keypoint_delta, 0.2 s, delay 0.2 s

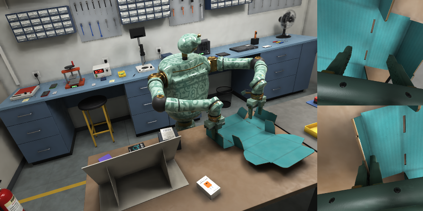R 229 731 915, 0 100 -1, 90 0 43, 2. L 516 703 1051, 1 100 -1, 90 -1 43, 70. Base. Camera 785, -6 47 88, 99 14 0

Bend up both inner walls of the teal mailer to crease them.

R500501500505499502496499499 L573487534496501500504501504
